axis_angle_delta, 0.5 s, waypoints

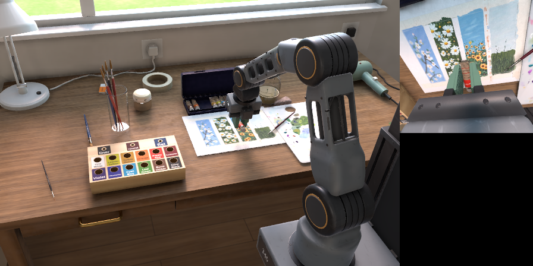R 110 -461 55, -1 -21 -98, -100 3 1, 17. Base. Camera 525 496 794, -23 -76 -61, -96 27 3

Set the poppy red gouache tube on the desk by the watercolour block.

position: -3.3 10.9 -3.0; rotation: 0.82 -0.05 0.57 0.8; gripper: 0.7
base: 0.0 0.0 0.0
